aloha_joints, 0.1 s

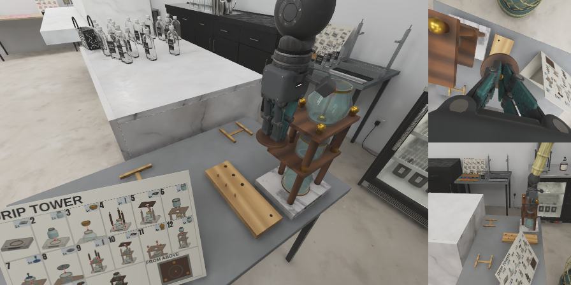R joints 148 3 -10 131 6 -17 10, 544 -312 1115, 1 -1 -100, 44 90 -1, 7. Torso joints 823. Camera 480 78 1382, 39 -67 -64, -87 -50 0
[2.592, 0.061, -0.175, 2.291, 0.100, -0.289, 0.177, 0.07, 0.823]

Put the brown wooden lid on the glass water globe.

[2.695, 0.063, -0.229, 2.303, 0.073, -0.383, 0.154, 0.00, 0.823]
